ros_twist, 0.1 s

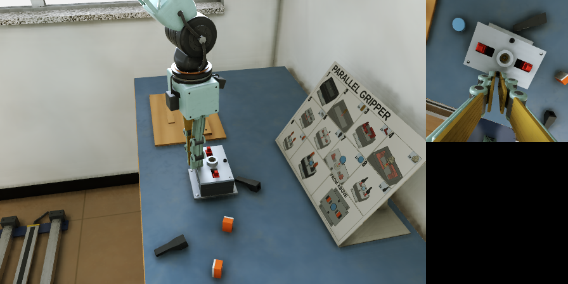R 734 220 96, 1 -1 -100, 25 -97 1, 7. Camera 628 -513 710, 16 78 -60, 98 -20 1

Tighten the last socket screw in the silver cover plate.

twist: {linear: {x: -0.006, y: 0.018, z: 0.000}, angular: {x: -0.03, y: -0.06, z: -1.50}}
gripper: {position: 0.000}
